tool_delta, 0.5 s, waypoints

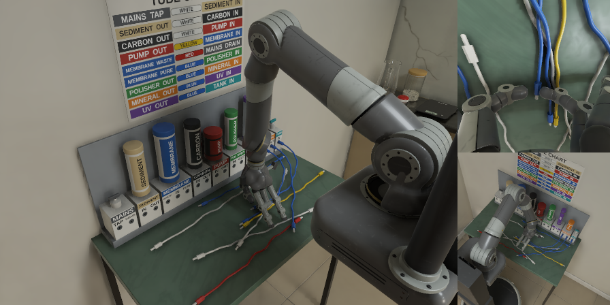R 97 843 933, 2 100 -3, 57 -4 -82, 21, tips 0 -23 158, 30 125 157, 0 21 160, -30 125 157. Base. Camera 1715, 0 55 84, 100 0 0

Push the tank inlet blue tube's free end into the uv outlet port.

R503469499500500515501t500500500i500500500m500500500r500500500 B500500500
